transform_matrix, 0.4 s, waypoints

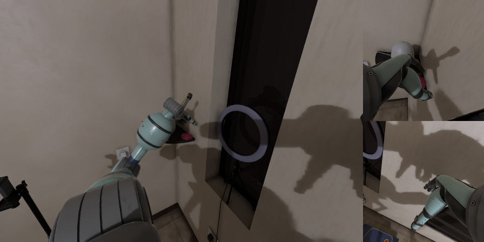R 384 22 195, 0 0 -100, 100 0 0, 96, tips 15 -12 123, 21 106 124, 4 106 125, -13 107 122. L 438 631 138, 73 2 -68, 7 -100 5, 60, tips 15 -9 125, 21 -85 125, 4 -84 125, -13 -85 121. Camera 93 82 391, 44 82 -36, 88 -47 -1
right matrix: 0.001 1.000 0.002 0.384 1.000 -0.001 -0.003 0.022 -0.003 0.002 -1.000 0.195; gripper: 0.096; thumb: 0.015 -0.012 0.123; index: 0.021 0.106 0.124; middle: 0.004 0.106 0.125; ring: -0.013 0.107 0.122
left matrix: 0.676 0.071 0.733 0.438 0.083 -0.996 0.021 0.631 0.732 0.047 -0.679 0.138; gripper: 0.060; thumb: 0.015 -0.009 0.125; index: 0.021 -0.085 0.125; middle: 0.004 -0.084 0.125; ring: -0.013 -0.085 0.121

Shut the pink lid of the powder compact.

done
